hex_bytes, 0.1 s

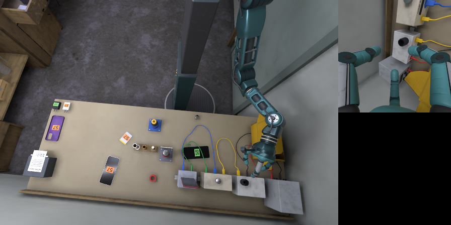R 403 808 -16, -5 78 -62, 48 56 67, 61, tips 0 -39 152, 33 19 152, -34 19 153. Base. Camera 1072, 1 95 30, 100 -1 0

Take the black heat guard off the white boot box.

7AB75C8347DD81C71B94F800800800800800800800800800800800800
